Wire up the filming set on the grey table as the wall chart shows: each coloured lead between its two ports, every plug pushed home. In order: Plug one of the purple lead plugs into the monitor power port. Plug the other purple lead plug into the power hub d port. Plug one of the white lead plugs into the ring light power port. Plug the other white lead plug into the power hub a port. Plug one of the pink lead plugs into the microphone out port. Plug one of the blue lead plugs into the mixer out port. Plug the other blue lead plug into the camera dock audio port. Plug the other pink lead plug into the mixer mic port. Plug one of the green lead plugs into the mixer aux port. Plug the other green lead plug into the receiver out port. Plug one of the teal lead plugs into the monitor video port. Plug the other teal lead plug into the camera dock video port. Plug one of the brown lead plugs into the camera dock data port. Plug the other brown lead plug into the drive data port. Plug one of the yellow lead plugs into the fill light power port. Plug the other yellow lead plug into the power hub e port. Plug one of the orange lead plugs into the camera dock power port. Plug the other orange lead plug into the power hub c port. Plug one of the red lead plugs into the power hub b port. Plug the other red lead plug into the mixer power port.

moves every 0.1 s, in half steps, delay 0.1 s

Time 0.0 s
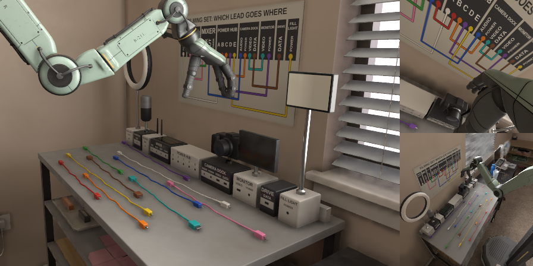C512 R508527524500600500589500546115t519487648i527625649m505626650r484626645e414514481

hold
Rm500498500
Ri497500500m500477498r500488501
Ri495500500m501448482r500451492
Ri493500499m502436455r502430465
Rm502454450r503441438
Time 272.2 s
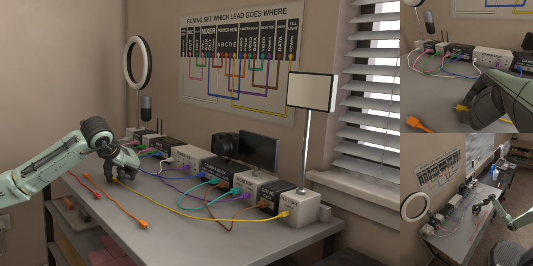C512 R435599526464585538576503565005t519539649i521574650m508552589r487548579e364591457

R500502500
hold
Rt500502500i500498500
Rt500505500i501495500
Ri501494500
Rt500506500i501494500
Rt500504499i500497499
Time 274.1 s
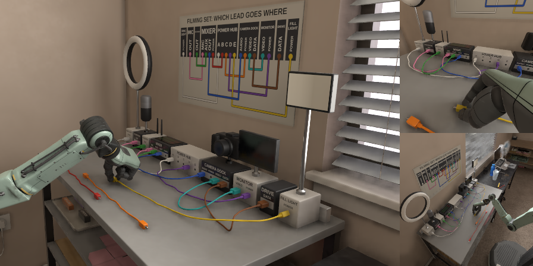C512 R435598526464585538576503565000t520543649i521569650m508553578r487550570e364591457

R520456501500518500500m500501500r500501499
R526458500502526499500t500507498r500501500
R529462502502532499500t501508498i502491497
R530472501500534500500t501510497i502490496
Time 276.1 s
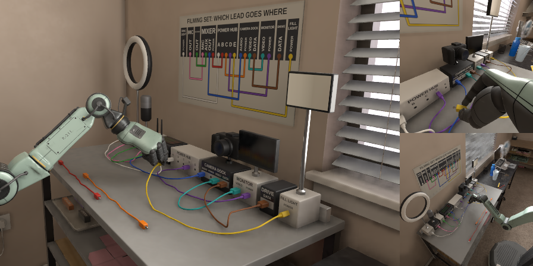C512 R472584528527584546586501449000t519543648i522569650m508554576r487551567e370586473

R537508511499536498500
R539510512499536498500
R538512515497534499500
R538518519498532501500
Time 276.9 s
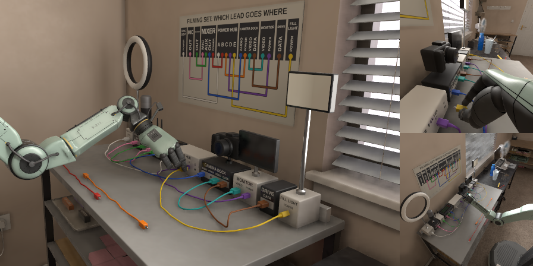C512 R489591534546585527552500415000t519543648i522569650m508554576r487551567e383573490

R505502502
Rt503512497i502487496
Rt503508498i501492497r500501500
Rt503507498
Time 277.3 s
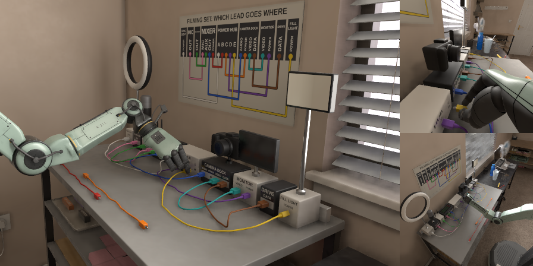C512 R491592535546585527550500414000t520543649i522569651m508554576r487551567e384572491

R501500504500502500500t502508498
R505500507500504500500t501508498
R505500507500504500500i501492498
R505500507500504500500
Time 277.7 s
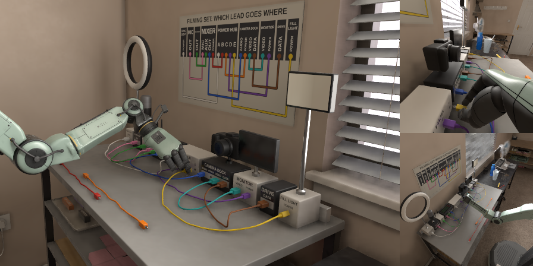C512 R492592536546585526549500413000t521542649i522569650m508554576r487552567e385571492

R507500506
R509500507
R509500507
R507500506
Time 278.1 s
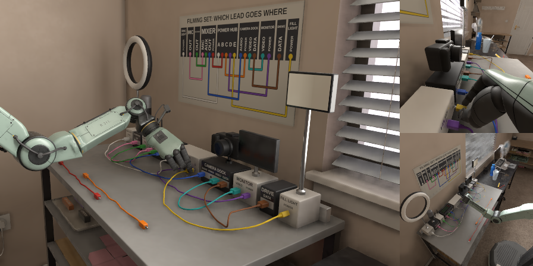C512 R494592537547585525548500412000t521542649i522570651m508554576r487552567e387569494

Rt502510497i501489496
Rt503511497i502488496
Rt503513496i502486495
Rt503514496i502485495
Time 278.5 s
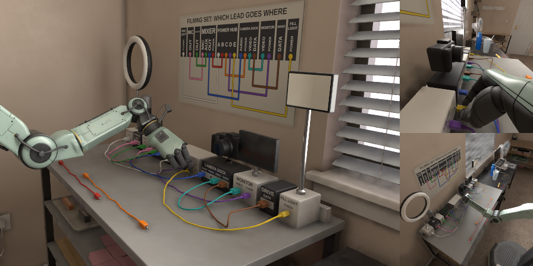C512 R494592538547585525548500412000t519543649i521569650m508554576r487552567e387568494

R503502503502502499500t504519494i504480493
R504502505t505527489i505472488r500499501
R505502507502504499500t505528489i505471487
R507504508501506497500i504470486
R508504510501506497500t506527489r500500499
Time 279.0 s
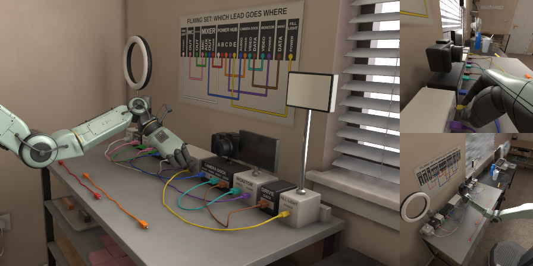C512 R495592538548584525546500411000t519545648i523570651m508554576r487551568e388567495

R507504512501508497500
R508504514503508497500
R510504513503506497500
R511506513501504497500t509526490
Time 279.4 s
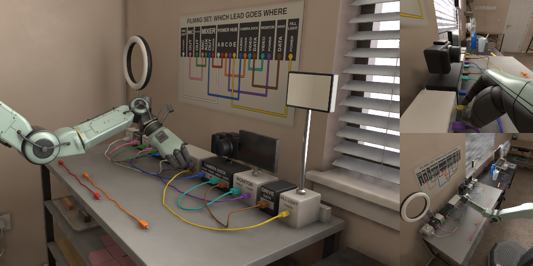C512 R495592539551583522539500408000t517545648i523570651m508554576r487551567e389565497

hold
Rt511526490
R507502508502500499500
hold
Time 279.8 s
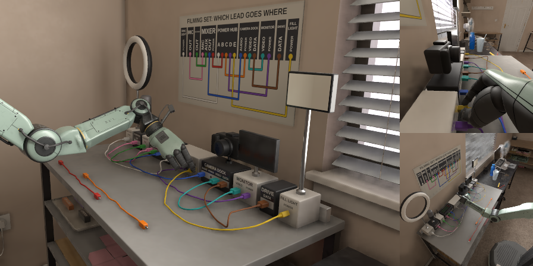C512 R496592539552583521538500407000t517545648i523570651m508554576r487551567e389564498

hold
R503502503501494502500t511524491i504473488
R502502499499490503500t511520493i503476491
R499500498497488503500t510518494i503480492
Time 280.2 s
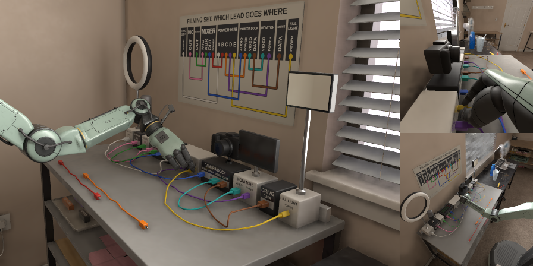C512 R496592539552583522539501408000t517545648i522570650m508554576r487551567e389565497

R496500495497490503500t510516495i503482494
R499500496498494501500t508515496i502483494
R499500498500498500500t507514496i502485495
hold
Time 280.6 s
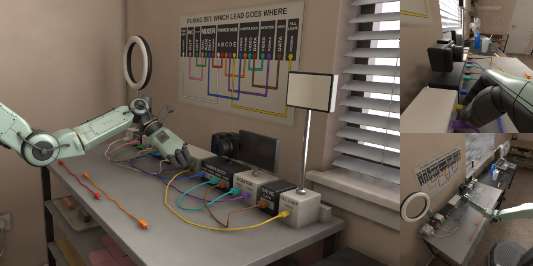C512 R495592539549584524545500411000t520543649i522569651m508554576r487551567e388567495

Rt506514496i502486495
Rt504510497i501490497
R502500499t501503499i500496499
R503500501t500499500i500501500
R503498501
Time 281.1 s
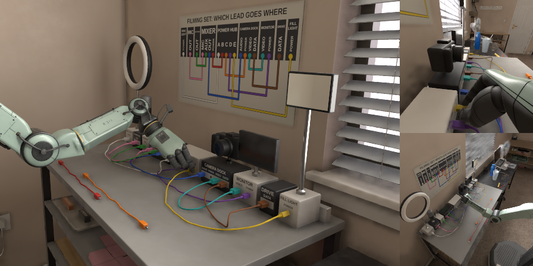C512 R495592539548584524545500411000t520542649i522570651m508554576r487551567e388567495

R500496500t501500500i500501500
R497492497t501499500i500501500
R494490496t501497500i500503500
R491486493t500496500i499504500
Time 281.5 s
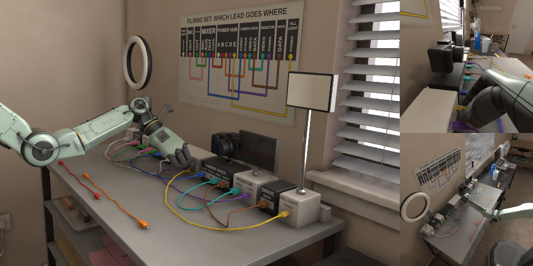C512 R495591539548584524545500411003t520541649i522571651m508554576r487551567e388567495

R488484492t500497500m500500502r500499504
R487484490t499499499i499501499m500499509r500499506
R487486488t499501499m500500507r500499506
R489490477497494503500m500500504r500499507
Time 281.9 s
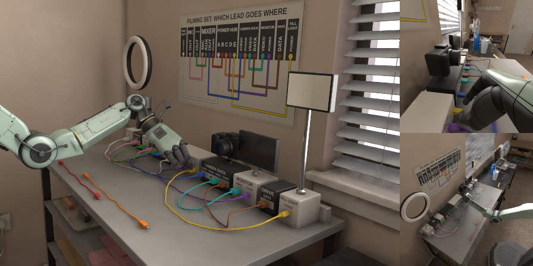C512 R493588537548584524545500411008t520537649i521575651m508553579r487550571e387568494

R490492463495486509500m500498505r500499506
R492494452494480511500m500498505r500499505
R492494447490476513500
R491494450488474513500m499501502
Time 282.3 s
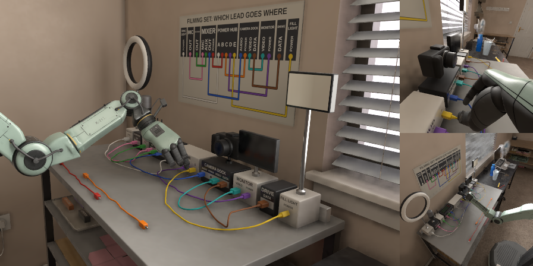C512 R490586528540588526555499417006t520538648i521575650m508551587r487549579e385573487

R492494452488472513500m499501502
R492496452486470514500
R493496455484470513500
R493496460484472513500
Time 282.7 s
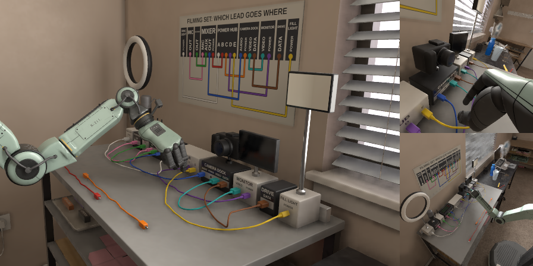C512 R487585518526593525571499429006t520538648i521575650m508552589r487549579e385576481

R492496462485472512500
R492498462485470510500
R493498462482470509500
R494496464481472507500
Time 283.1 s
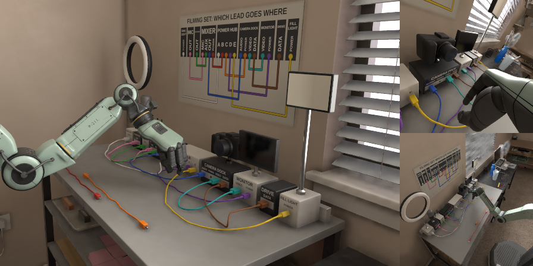C512 R485585509513598517585498447006t520538648i521575650m508552589r487549579e386577477

R491498467481472507500
R491500467481470506500
R491500467481470506500
R491500467480472504500
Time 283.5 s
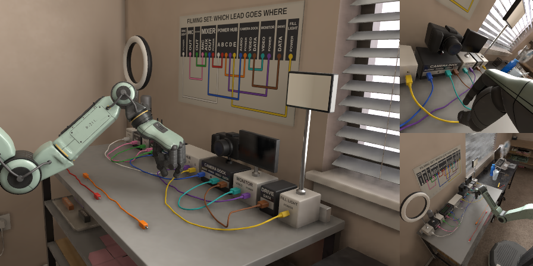C512 R483585501505600505595497469006t520538648i521575650m508552589r487549579e386578473

R491500467482472503500
R489500468481472501500
R489500468480470499500
R489502466480470499500
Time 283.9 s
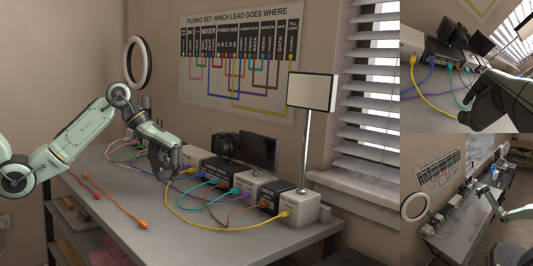C512 R480585492504599489600495494006t520538648i521575650m508552589r487549579e384581468

R488502464480472499500
R486502465480472497500
R486502465481472495500
R485504463481472495500
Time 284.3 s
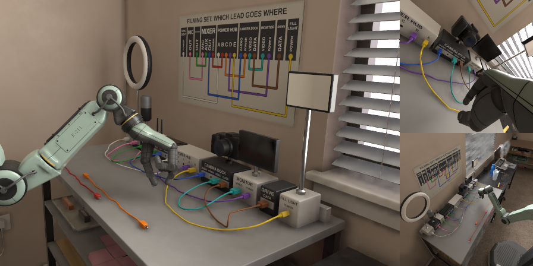C512 R477585484510596475598494518006t520538648i521575650m508552589r487549579e379584464

R485504461483470494500
R484506459483470494500
R484506455482472492500
R483506451483472490500
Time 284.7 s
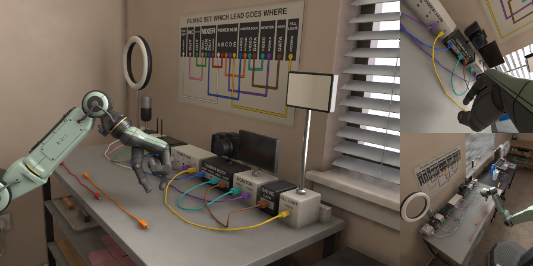C512 R475585476520592466592494538006t520538648i521575650m508552589r487549579e373587460

R479508448485472489500
R480508443485474489500
R480508445487478490500
R483506451493486494500
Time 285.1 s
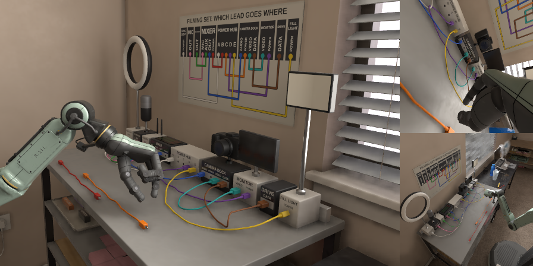C512 R471587462537584461580493560006t520538648i521575650m508552589r487549579e360592452

R488506458
R495504476498500501500
R500502494498500501500
R500500500
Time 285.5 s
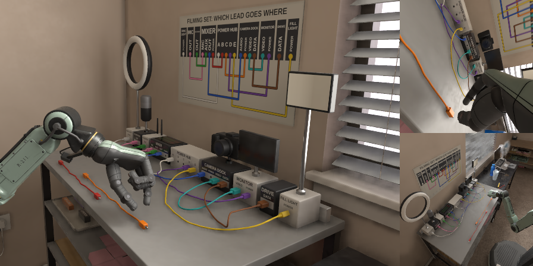C512 R468588455540583461577492563006t520538648i521575650m508552589r487549579e357593450

hold
R500502500
R503514497500502500500
R504526494
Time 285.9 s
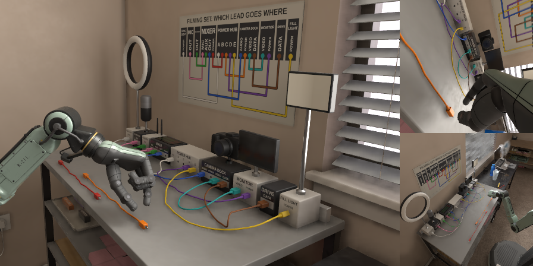C512 R469589455540582460577493563006t520538648i521575650m508552589r487549579e357593450

R504532494500504500500
R505532496500504500500
R504528499
R502524499
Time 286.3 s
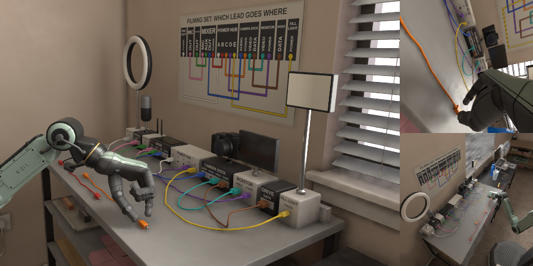C512 R470596454539583459579493561006t520538648i521575650m508552589r487549579e353594449

R499518498
R499512498
R500506500
hold
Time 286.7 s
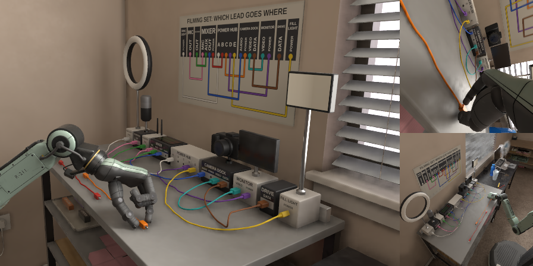C512 R470598453539582459579493561006t519538648i521575650m508552589r487549579e352594449

hold
Rt501500501
Ri500499500
Rt501504500i500496500
Rt501505500
Rt501506500i500496500
Rt501505500i500496500
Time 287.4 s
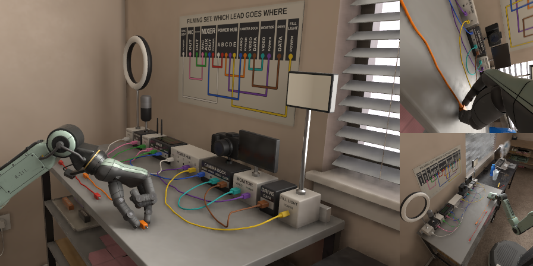C512 R470599453539582459579493561002t518541649i521572650m508552589r487549579e352594449

Rt502503499i501497499
Rt502508497i501492497m500500498r500500498
Rt503513495i502488495m501500496r500500496
Rt503514496i502488496
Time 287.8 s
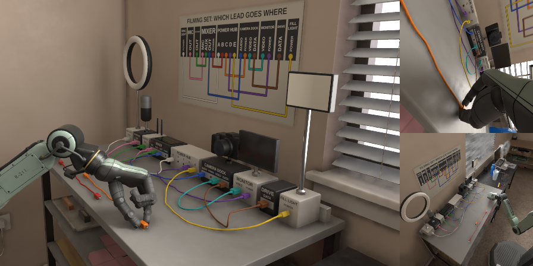C512 R470599453539582459579493561000t518542649i522570650m508552589r487549578e352594449

Rt503514496m500500496r500500497
Rt503509498i501492498m500500496r500500497
Rt503510497i501491497m500500496r500500497
Rt503512496i502489496m500500496r500500497
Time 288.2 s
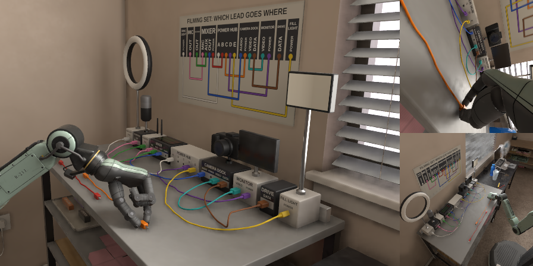C512 R470599453539582459579493561000t518543648i522570650m508552583r487549574e352594449

R500498500t503513496i502488496m500500496r500501497
R500486500t503511497i502490497m500500496r500501497
R501470504t502507498i500494498m500500497r500501497
R508452514500492500500t502505499i500495499m500501498r500501498
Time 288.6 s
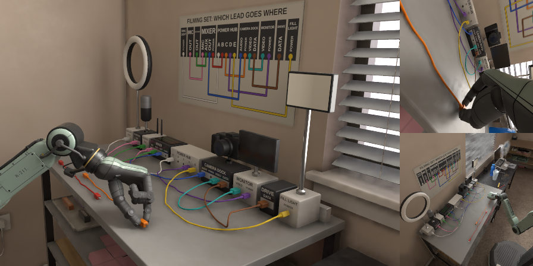C512 R470595454539582459579493561000t518543648i522570650m508553578r487550569e354594449

R513444527500482500500
R517448536500472500500t502506498i501494498
R518462545500466500500
R522478549503464501500t501508498i501493498r500501500
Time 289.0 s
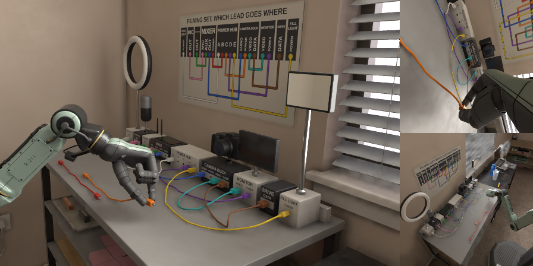C512 R473585462547582467565493576000t519542648i522570650m508553577r487551568e364591450

R524490555503464501500t501510497i501492497
R525494552502462499500t502511497i502490497m500501499r499501499
R524498551502462499500t502512496i502489496
R523502547503464501500t502513496i502488496
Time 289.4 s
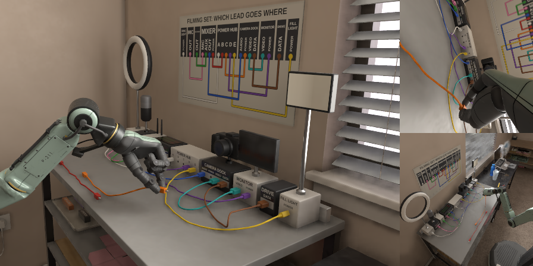C512 R479583474554582482541493591000t519543648i522570650m508554576r486552568e372588450

R522502545503464501500
R522500545502462499500
R522502545503462501500
R522504545503462501500
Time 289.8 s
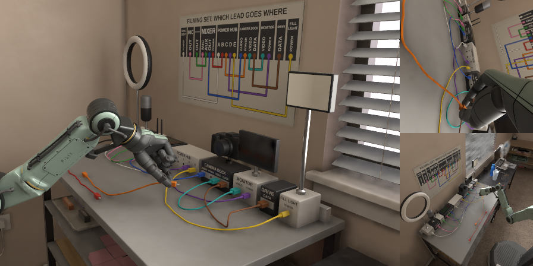C512 R484584485556583499514492599000t518543648i522570650m508554576r486552567e381584451

R522502545503462501500
R522502545503464501500
R525504546502464499500
R525504548502462499500
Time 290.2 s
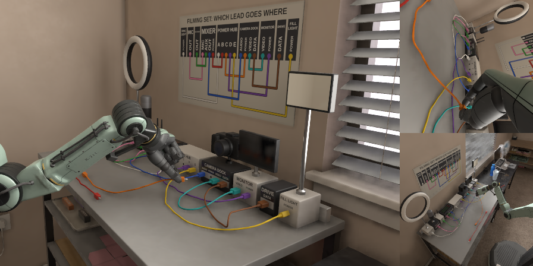C512 R489584495555583513489491599000t518543648i522570650m508554576r486552567e389580452

R526504550501464502500
R530506553501464502500
R532510554503466501500
R534514547502470499500
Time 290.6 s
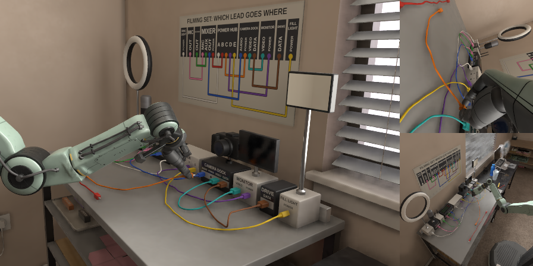C512 R495586507548583529461490592000t518543648i522570650m508554576r486552567e402570455

R534518538500476500500
R532520532500482500500
R531522529500488500500
R526522522500494500500
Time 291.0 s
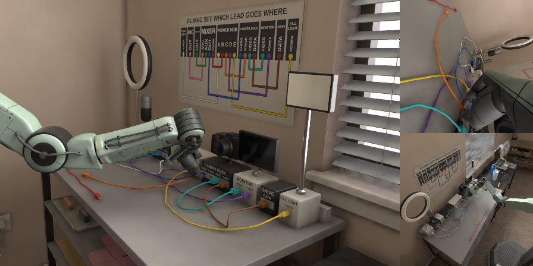C512 R502590516542583537446490584000t518543648i522570650m508554576r486552567e414557459

R515512511
hold
R499498498t502510497i501490497
Rt502506499i501495499
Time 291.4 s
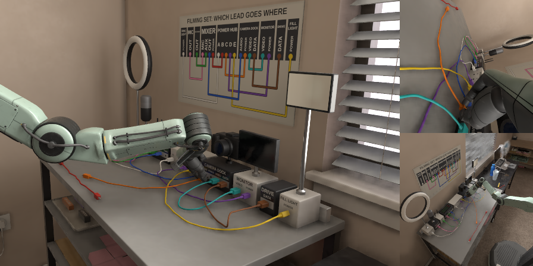C512 R505592518541583538445490583000t518543648i522570650m508554576r486552567e418552460

Rt502505499
R500500500499500498500t502506498i501494498m500499501r500500501
R503500501
R503500503497498497500
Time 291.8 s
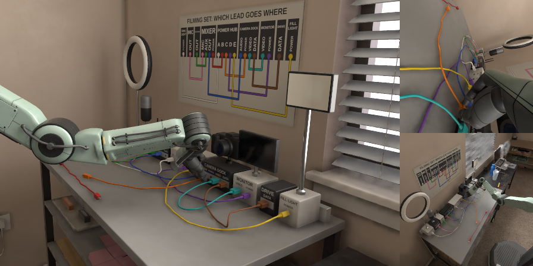C512 R505592518542583537445490583000t519543648i522570650m508554576r486552568e417552460

R503498503494498496500m500500499
R501500502494498496500
R501500502497498497500
R501500504497498497500
